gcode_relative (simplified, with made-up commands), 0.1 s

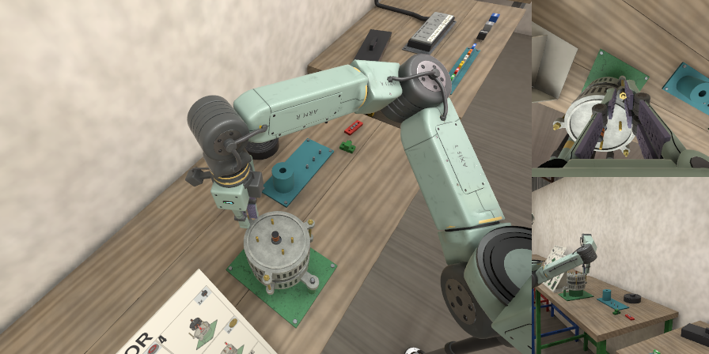R 603 218 182, 0 0 -100, 67 -74 -1, 15. Base. Camera 311 326 700, 53 -31 -79, -61 -79 -10

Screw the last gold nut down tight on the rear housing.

G91 G1 X0.4 Y-0.5 Z2.4 A0.0 B-0.1 C12.3 S16.1
